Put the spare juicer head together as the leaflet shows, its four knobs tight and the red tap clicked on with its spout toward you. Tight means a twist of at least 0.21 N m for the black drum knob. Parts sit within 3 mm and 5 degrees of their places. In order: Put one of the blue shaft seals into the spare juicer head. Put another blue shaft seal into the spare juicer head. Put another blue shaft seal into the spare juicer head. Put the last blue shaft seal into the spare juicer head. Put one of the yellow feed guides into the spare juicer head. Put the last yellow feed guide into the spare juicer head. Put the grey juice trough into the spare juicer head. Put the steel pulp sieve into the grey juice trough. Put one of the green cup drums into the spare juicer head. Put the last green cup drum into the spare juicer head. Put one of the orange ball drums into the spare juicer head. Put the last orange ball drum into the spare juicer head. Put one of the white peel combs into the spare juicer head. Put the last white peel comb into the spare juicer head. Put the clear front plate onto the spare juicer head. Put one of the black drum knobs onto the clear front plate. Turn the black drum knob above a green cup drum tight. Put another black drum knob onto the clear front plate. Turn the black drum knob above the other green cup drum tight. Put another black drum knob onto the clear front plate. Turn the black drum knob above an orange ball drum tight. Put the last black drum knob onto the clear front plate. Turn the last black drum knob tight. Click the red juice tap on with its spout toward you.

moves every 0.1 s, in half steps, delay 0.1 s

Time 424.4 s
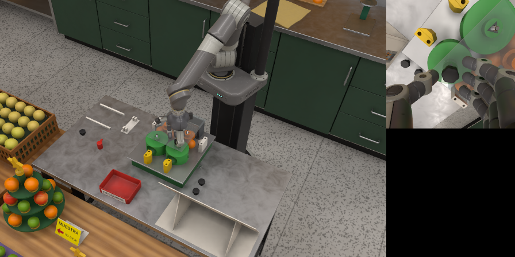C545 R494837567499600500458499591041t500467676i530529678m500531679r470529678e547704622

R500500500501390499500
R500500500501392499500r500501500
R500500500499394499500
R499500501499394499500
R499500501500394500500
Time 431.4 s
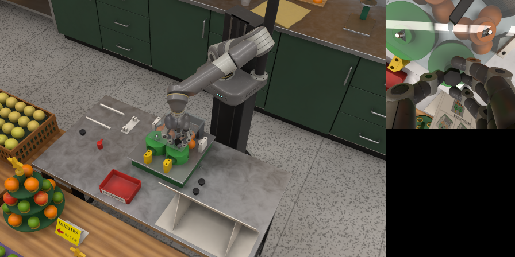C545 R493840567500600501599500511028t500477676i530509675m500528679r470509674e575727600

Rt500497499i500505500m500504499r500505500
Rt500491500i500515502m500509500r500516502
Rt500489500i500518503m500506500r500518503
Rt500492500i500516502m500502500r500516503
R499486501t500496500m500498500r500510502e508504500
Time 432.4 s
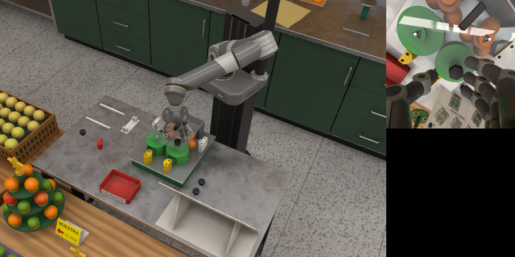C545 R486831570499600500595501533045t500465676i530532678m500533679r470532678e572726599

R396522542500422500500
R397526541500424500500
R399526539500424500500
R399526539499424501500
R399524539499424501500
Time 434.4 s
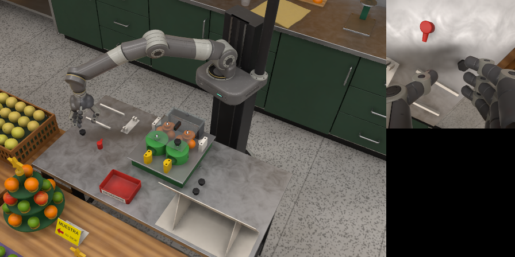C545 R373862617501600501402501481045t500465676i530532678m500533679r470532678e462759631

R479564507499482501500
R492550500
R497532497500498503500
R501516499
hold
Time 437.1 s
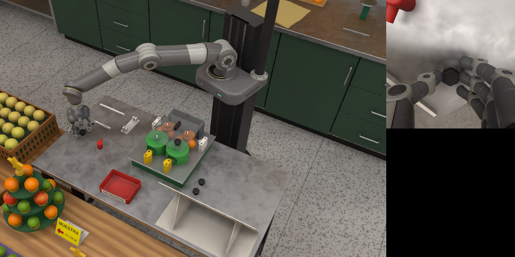C545 R368882618500600500405500470026t500475675i530522677m500524678r470522677e457772633

Rm500493498
Ri500498500r500498500
R501494499m500492498r500498500
R501472499500498500500m500491498
R507446496500492500500i500499500
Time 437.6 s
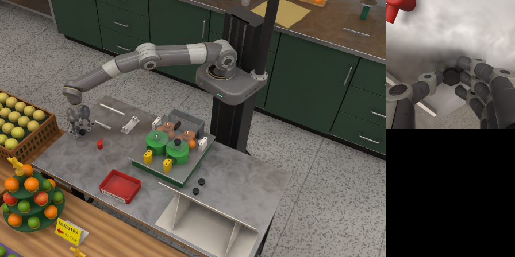C545 R368881618500600500405500470025t500476675i530519677m500525679r470519677e458770633

R533426491500474500500
R558420480500454500500
R583432470501436499500
R597452465501424499500
R600462465501420499500
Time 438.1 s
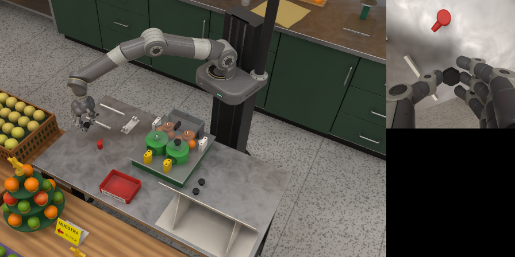C545 R383862613499600499425499434025t500476675i530518677m500524679r470519677e469743632

R602460465501418499500
R604460464501418499500
R603462462501418499500
R601464464503418497500
R602462465503418497500
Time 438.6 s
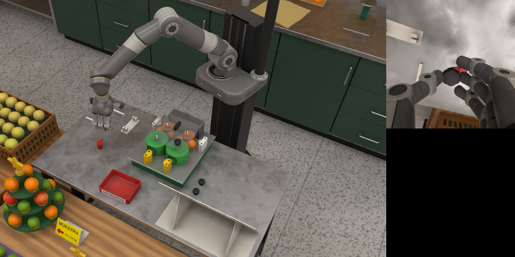C545 R411852602499600499493499400025t500476675i530518677m500524679r470519677e485722635

R603462462500420497500
R601462464500420497500
R600462465501418499500
R601462464501418499500
R603462462501418499500
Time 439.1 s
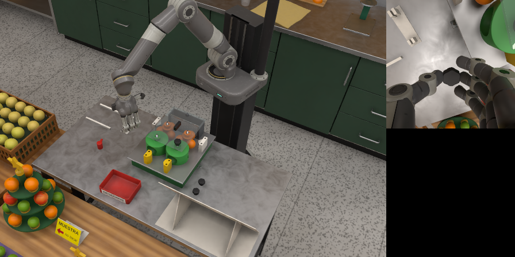C545 R438841592499600500566500425025t500476675i530518677m500524679r470519677e500708641

R601464464501420499500
R595464466501424499500
R587470469500430497500
R570488474500444497500
R551508481501458499500
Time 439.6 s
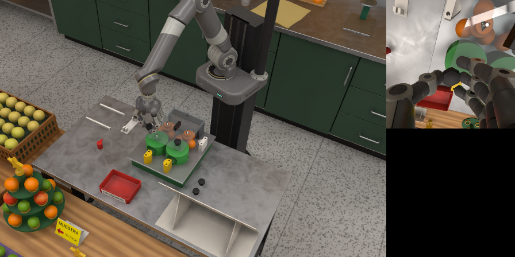C545 R464832582499600500599501487025t500476675i530518677m500524679r470519677e512702645

R527520488501478499500
R507524496500494497500
R500518500
Ri500499500m500490497
hold
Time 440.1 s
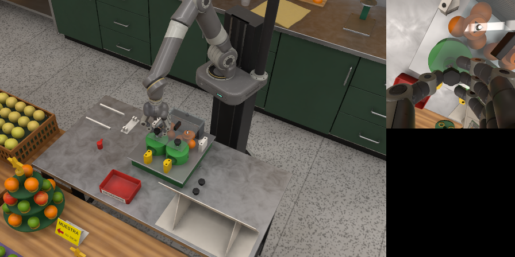C545 R469837580500600500600500502025t500476675i530518677m500524679r470519677e510703643

hold
hold
hold
R499502501
R499506504
R499508504
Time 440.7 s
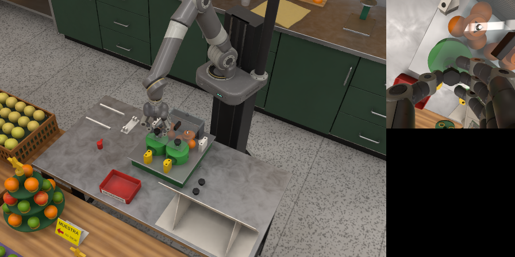C545 R469837581500600500600500501025t500476675i530517677m500524679r470519677e510703643

R499508501
R499508501
R500506500
R500502500499500501500
hold
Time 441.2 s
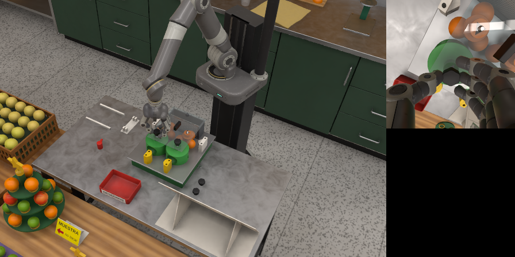C545 R469839581500600500600500501025t500476675i530517677m500524678r470519677e509704643

hold
R500502500500544500500
R500502500500590500500
R500502500500604500500
R500502500500604500500
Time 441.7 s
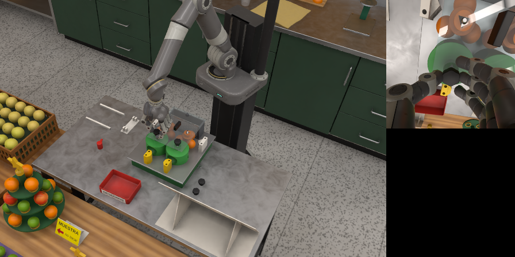C545 R469839581500600499587500450025t500476676i530517677m500524678r470519677e512703641

R500502500500604500500
R500502500500606500500
R500502500500606500500
R500502500500604500500
R499502499501604499500
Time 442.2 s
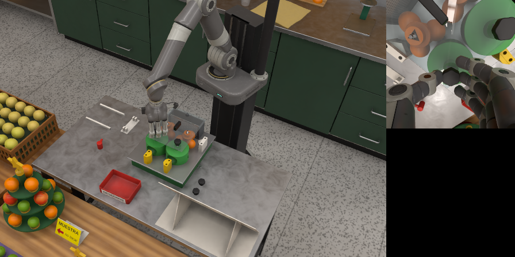C545 R469839581500600499504499400025t500475676i530517677m500523678r470519677e516703637

R497502500501604499500
R499502501500604500500
R499502501500604500500
R499502501500604500500
R499502501500604500500
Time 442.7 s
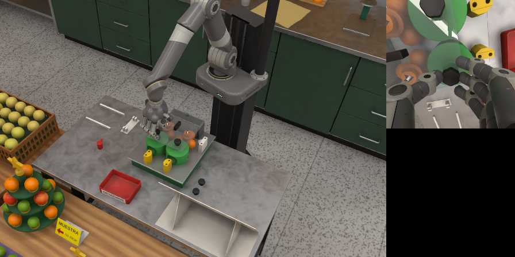C545 R469839581500600500417500444025t500475676i530517677m500523678r470519677e520703633

R499502501500604500500
R499502501500604500500
R499502501500604500500
R499502501500604500500e523506478
R499502501500606500500
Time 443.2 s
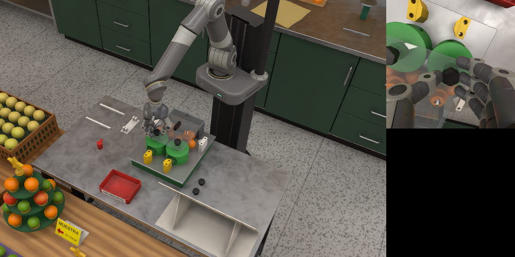C545 R469839581500600500408500540025t500475676i530517677m500523678r470519677e525704629

R500502500500608500500
R499502501500608500500
R499502501500608500500
R500502500500610500500
R500502500500610500500
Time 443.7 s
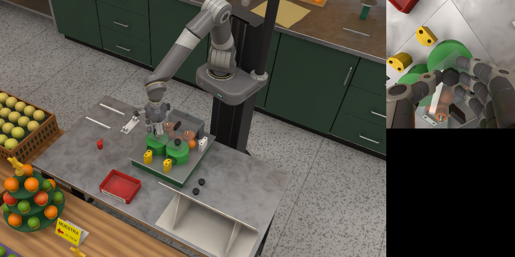C545 R469839581500600500489500599025t500475676i530517677m500523678r470519677e531705623

R500502500499610499500
R500502500499614499500
R500502500500614500500
R500502500501602499500
R500502500500560500500
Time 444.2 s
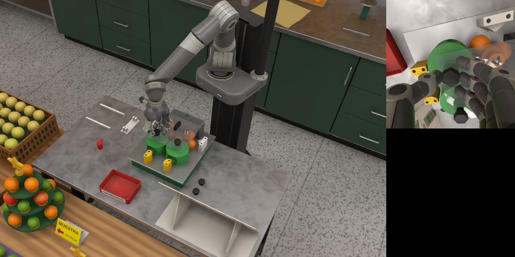C545 R469839581500600500581500558025t500475676i530517677m500523678r470519677e539709615

hold
R500502500500502500500
hold
Rt500505499m500494498
R500498500t500501500m500498500
R500496500500496500500t500499500i500501500m500501500r500501500
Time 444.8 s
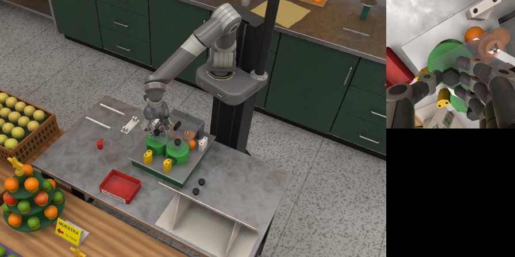C545 R469839581500600500586500551025t500475676i530517677m500523678r470519677e540709614

R500492500500490500500t500498500i500503500m500502500r500503500
R500488500500476500500t500496500i500504500m500503500r500504500
R500488500500438500500t500495499i500506500m500504499r500506500
R500492500500404500500t500493500i500511501m500506500r500509501
R499496501500392500500t500496500i500510501r500508501
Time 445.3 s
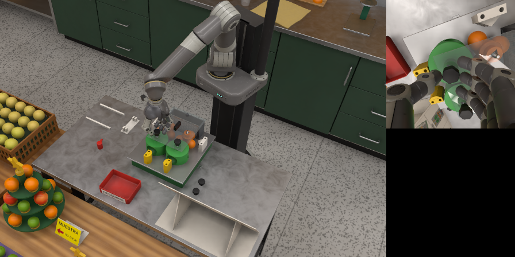C545 R469837581500600500563500578033t500471676i530522677m500527678r470523677e537706619

R499498501500390500500t500497500m500503500
R500498500500388500500i500504500r500503500
R500500500500388500500r500502500
R500500500500392500500
R500500500500396500500
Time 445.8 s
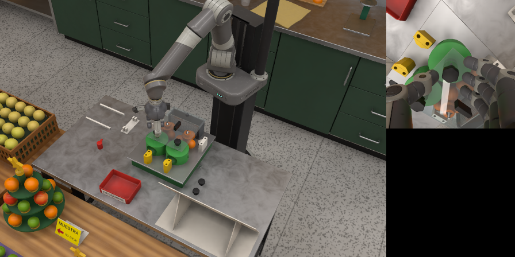C545 R469836581500600500462500592041t500467676i530531678m500531678r470530678e530704626

R501500501500396500500
R501500501500394500500
R500498500500394500500
R500500500500396500500
R500500500500396500500
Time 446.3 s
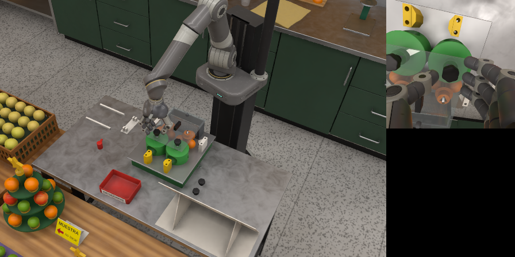C545 R469836581499600500401499515041t500467676i530531678m500531678r470531678e525703631

R499500501500394500500
R500500500500394500500
R500500500501396499500
R500500500501396499500
R500500500500398500500
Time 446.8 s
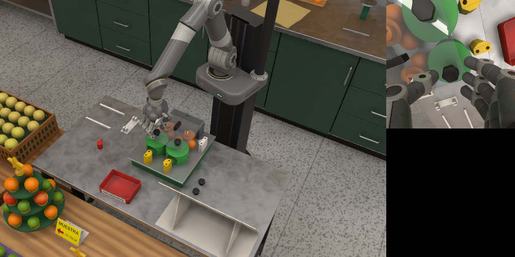C545 R469836581500600500435500424041t500467676i530531678m500531678r470531678e521702635

R499500501500400500500
R500498503500400500500
R500500500500400500500
R500500500500398500500
R500500500500400500500
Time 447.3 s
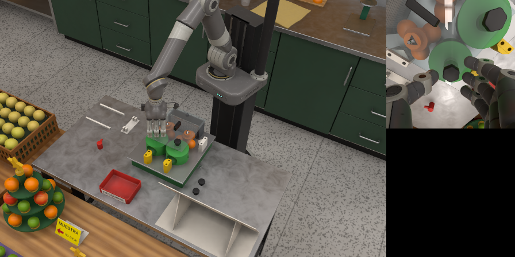C545 R469836581500600500527500404041t500467676i530531678m500531678r470531678e517702639

R500500500500400500500
R500500500500402500500
R500500500500434500500
R500500500500476500500
hold
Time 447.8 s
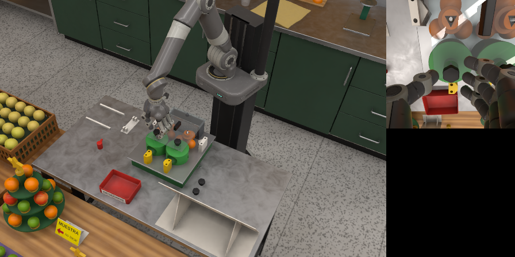C545 R469836581500600500587500451041t500467676i530531678m500531678r470531678e514702641

hold
R500506500t500502500i500498500m500497500r500497500
R500512500t500510500i500490500m500489500r500490500
R500514500500502500500t500502500i500499500m500498500r500499500
R500512500500504500500t500502500i500498500m500497500r500498500
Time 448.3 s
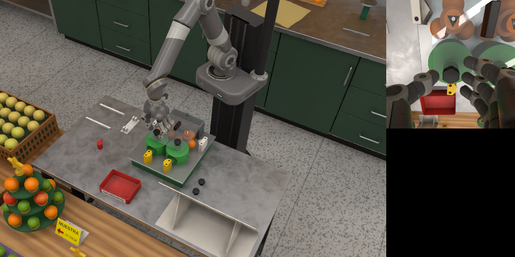C545 R469838581500600500587500451032t500471676i530527678m500526678r470526678e513703640

R500506500500510500500t500505500i500495500m500499500r500495500
R500502500500522500500t500505500i500495500m500499500r500495500
R500500500500556500500i500495500r500495500
R500500500500588500500t500501500i500500499m500498500r500500499
R500500500500602500500t500503499i500500499m500496499r500499499
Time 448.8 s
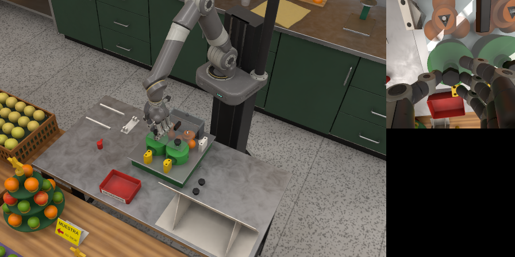C545 R469839581500600500567500425028t500474676i530522678m500526678r470522678e514703638

R500500500500606500500t500506498i500498499m500495499r500498499
R500500500500606500500t500507497m500495498
R500500500500604500500i500497500m500494499r500497500
R500500500500606500500t500507498
R500500500500606500500
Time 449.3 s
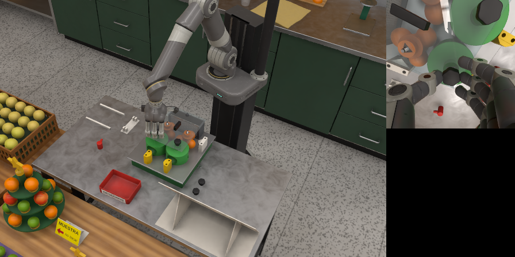C545 R469839581500600500472500404026t500475675i530520677m500525678r470520677e519703634

R499500499500606500500i500499500m500494498
R499500499500606500500i500499500m500493498r500499500
R499500499500604500500e522502482
R499500499500604500500
R499500499500606500500
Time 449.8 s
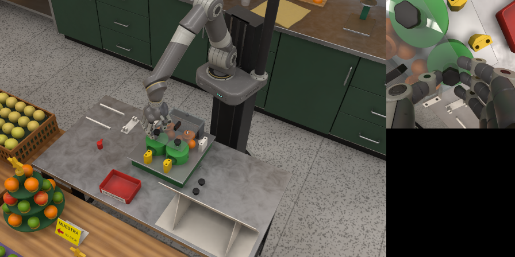C545 R469839581500600500403500474026t500475676i530519677m500524678r470518677e524704630

R499500499500606500500
R497500500500604500500
R497500500499604501500
R497500500500606500500
R499500501500608500500
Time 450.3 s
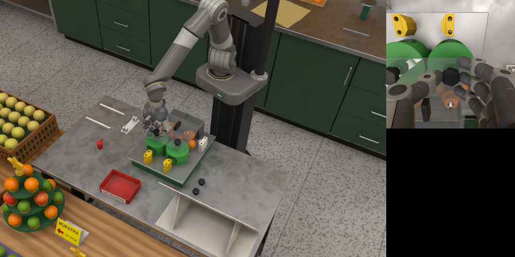C545 R469839581500600500427500569026t500475676i530519677m500524678r470518677e529705625

R499500501500610500500t500508498
R499500501500612500500
R499500501500612500500
R499500501500610500500
R499500501500610500500e536518462
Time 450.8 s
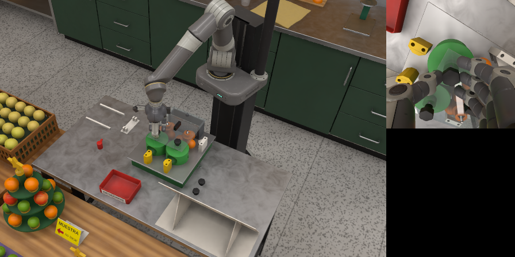C545 R469839581500600499526501597026t500475676i530519677m500525678r470518677e536707618

R499500501500610500500
R500500503500596500500
R500500503500554500500
hold
hold
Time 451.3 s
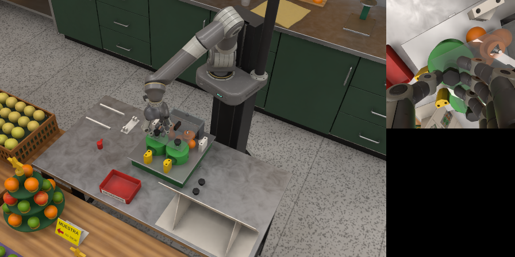C545 R469839581500600499586501551026t500476676i530519677m500525678r470518677e542711611

R500498503t500506498
R500494503t500503499m500497499
R500490503501490499500t500499500m500501500
R500486503500476500500t500498500i500502500m500502500r500502500
R501488501500442500500t500497500i500504500m500503500r500504500
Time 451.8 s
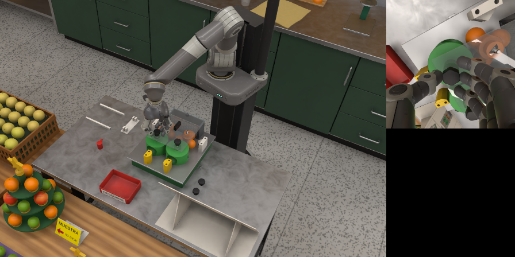C545 R469838581500600500581500558029t500474676i530519677m500526679r470518677e542710613

R501492501500406500500t500496500i500505500m500504500r500505500
R500494500500390500500t500492500i500509501m500506500r500510501
R500496500500388500500t500494500i500509501m500504500r500509501
R500500500500390500500r500508501
R500500500500390500500m500500499r500504500
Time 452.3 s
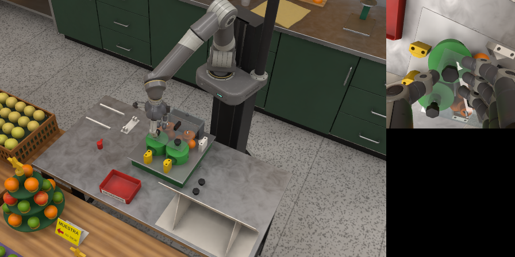C545 R469837581500600500495500600041t500467676i530529678m500532679r470529678e534705622

R500500500500392500500
R500500500499394501500r500501500
R500500500500394500500
R500500500500396500500
R500498500500396500500
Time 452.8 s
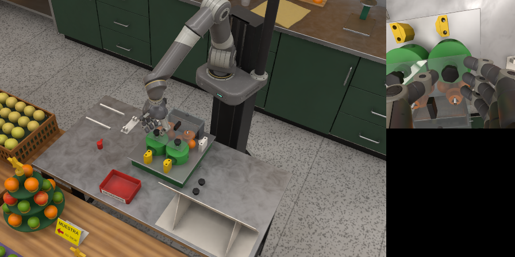C545 R469837581500600500411500547041t500467676i530530678m500531678r470531678e528703628

R501498501500394500500
R500500500500394500500
R500500500500396500500
R500500500500396500500
R499500501500394500500
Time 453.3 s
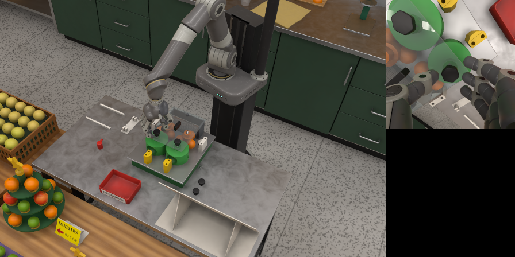C545 R469837581500600500414499449041t500467676i530530678m500531678r470531678e524702632

R499500501500394500500
R500500500500394500500
R500500500500396500500
R500500500500398500500
R500500500501400501500
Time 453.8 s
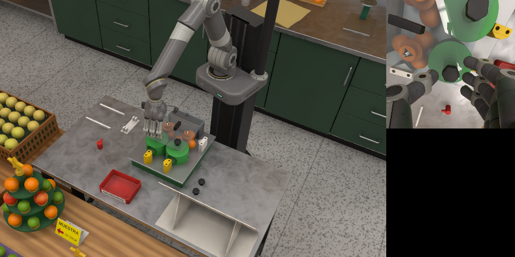C545 R469837581500600499499499400041t500467676i530530678m500531678r470531678e519702636

R500500500501400501500
R500498500500400500500
R500500500501400499500
R499500501500402500500
R500500500500434500500
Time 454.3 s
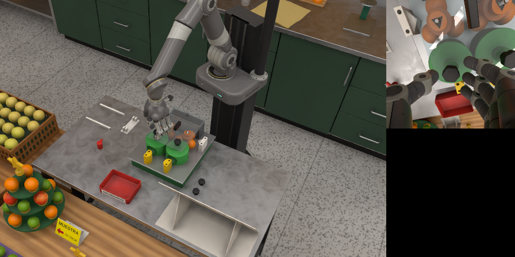C545 R469837581500600500582500442041t500467676i530530678m500531678r470531678e515702640

R500500500500476500500
R500500500500496500500
hold
Rt500503500i500498500m500498500r500497500
R500506500t500506500i500490500m500490500r500490500
R500512500i500495500r500495500
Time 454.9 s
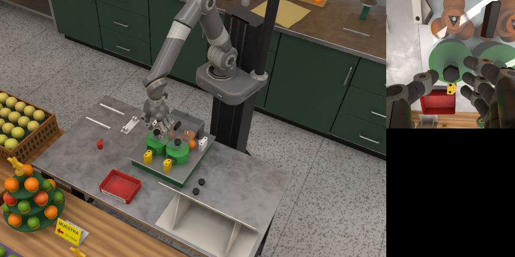C545 R469837581500600500588500452040t500467676i530530678m500530678r470530678e515703640

R500514500500502500500t500506500i500495500m500496500r500495500
R500512500500504500500t500506500i500496500m500501500r500496500
R500508500500510500500t500502500i500499500m500499500r500499500
R500504500500518500500t500503498i500499499m500497499r500498499
R501500501500548500500t500505498i500498499m500494499r500498499
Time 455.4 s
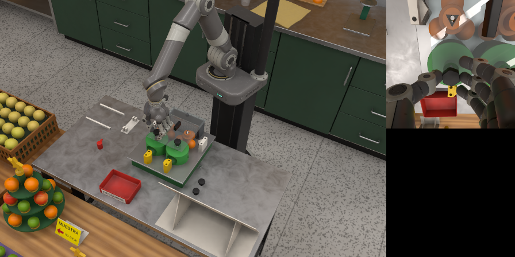C545 R469840581500600500585500447028t500474676i530522678m500526678r470522678e514703638

R500500500500584500500
R500500500500602500500t500506498
R500500500500604500500
R500500500500604500500t500507498i500498500m500493499r500498500
R500500500500606500500
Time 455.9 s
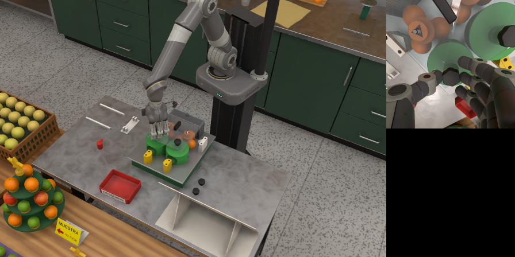C545 R469840581500600500517500401027t500475675i530520677m500525678r470521677e518703635

R500500500500606500500m500493498e522500482
R499500499500606500500i500499500r500498500
R499500499500606500500m500492498
R499500499500604500500m500493498
R500500500500604500500
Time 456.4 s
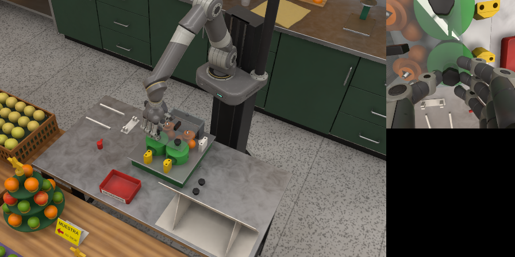C545 R469840581500600500424500435026t500475676i530519677m500524678r470518677e523703630

R500500500500606500500
R497500500500606500500
R497500500500604500500
R499500501500604500500
R499500501500608500500
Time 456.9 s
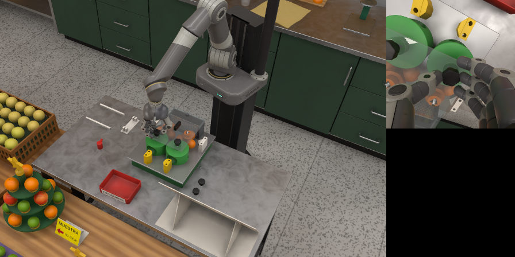C545 R469840581500600500405500530026t500475676i530519677m500524678r470518677e527704626

R499500501500610500500
R499500501500610500500e529510472
R499500501500610500500
R499500501500610500500
R499500501500612500500
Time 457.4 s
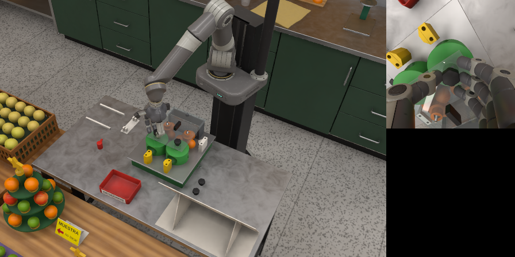C545 R469840581500600500480500598026t500475676i530519677m500524678r470518677e535707619

R499500501500612500500
R499502501500610500500
R500502503500610500500i500499500
R499500501500600500500
R500500500500558500500
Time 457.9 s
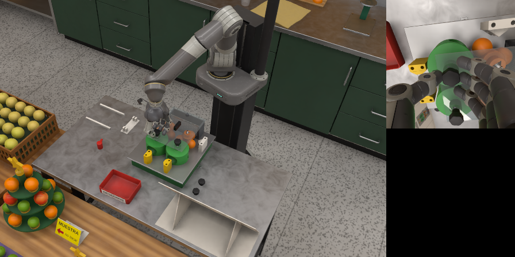C545 R469840581500600499576500565026t500475676i530518677m500524678r470518677e544712609

hold
hold
Rm500492498
R501498501500500500500t500503499m500496499
R501494501t500499500m500501500
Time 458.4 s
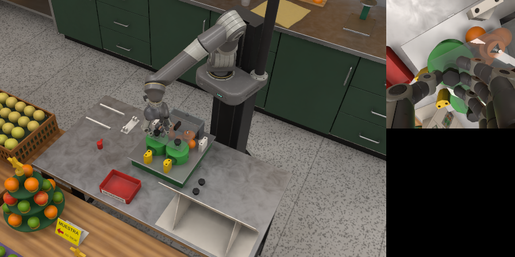C545 R469840581500600499586500551026t500475676i530518677m500525678r470518677e545713608

R501490501500492500500t500498500i500502500m500502500r500502500
R499488501500478500500t500497500i500504500m500503500r500504500
R499488501500442500500t500497500i500505500m500504500r500505500
R500492500501406501500t500493500i500510501m500506500r500511501
R500494500501392501500t500495500i500509501m500504500
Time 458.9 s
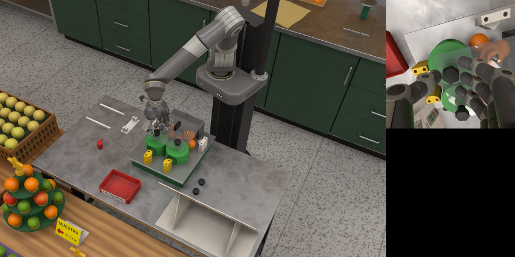C545 R469837581500600500556500583035t500470676i530523677m500529678r470523677e541709614

R500498500500390500500i500508501r500508501
R500500500500390500500r500504500
R499500501500390500500
R501498501500390500500
R500498500500390500500
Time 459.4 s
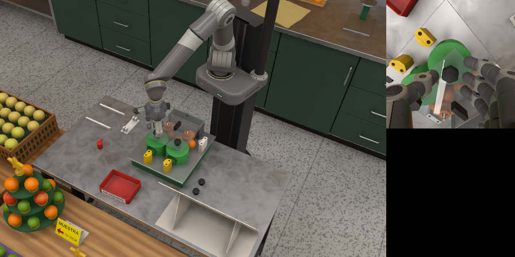C545 R469837581500600500454500589041t500467676i530530678m500531678r470531678e533705623

R500500500500392500500
R500500500500394500500
R500500500500394500500
R500500500500394500500
R500500500500394500500
